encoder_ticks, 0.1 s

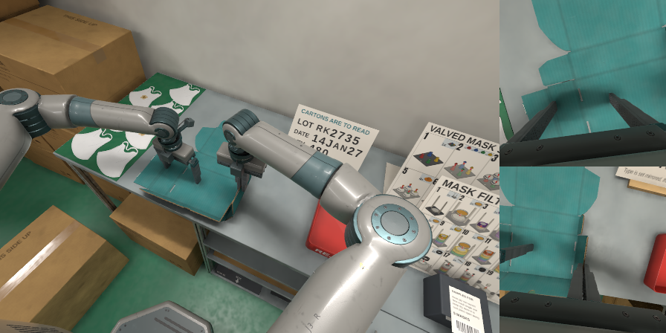R joints 104 25 -101 98 99 -83 69, 615 -92 115, 5 -3 -100, 5 -100 3, 3. L joints 90 34 -97 100 86 -82 64, 628 156 15, 6 0 -100, -5 -100 0, 128. Torso joints 651. Base. Camera 245 -236 750, 57 19 -80, 41 -91 7
3234,2332,893,3166,3171,1099,2831,3,3074,2431,949,3182,3026,1114,2771,128,651,0,0,2048

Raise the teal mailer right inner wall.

3243,2263,881,3133,3174,1081,2861,4,3068,2429,946,3180,3024,1119,2764,128,650,0,0,2048
